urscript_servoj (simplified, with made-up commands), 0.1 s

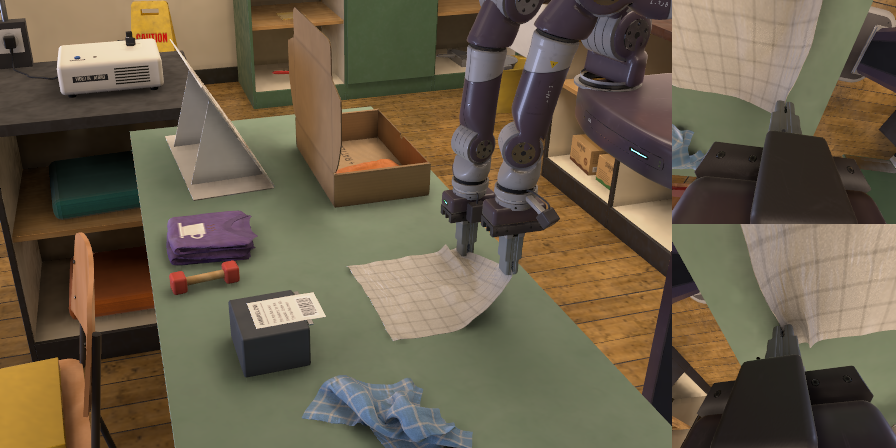R joints -13 40 48 87 0 5 -79, 375 -116 17, 0 0 -100, 100 5 0, 4. L joints -17 34 33 101 -1 12 -72, 384 88 94, 0 0 -100, -100 1 0, 2. Torso joints 810. Base. Camera 970 1190 815, -22 -86 -47, -97 25 -1
right: servoj([-0.2283, 0.6960, 0.8352, 1.5194, -0.0065, 0.0856, -1.3825])
right: rq_move(245)
left: servoj([-0.3043, 0.5888, 0.5830, 1.7575, -0.0112, 0.2143, -1.2615])
left: rq_move(251)
set_torso([0.810])
set_base([0.000, 0.000, 0.0000])

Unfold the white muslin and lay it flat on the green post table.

right: servoj([-0.2292, 0.6804, 0.8367, 1.5330, -0.0057, 0.0875, -1.3825])
right: rq_move(237)
left: servoj([-0.2996, 0.6171, 0.6019, 1.7466, -0.0154, 0.1771, -1.2620])
left: rq_move(255)
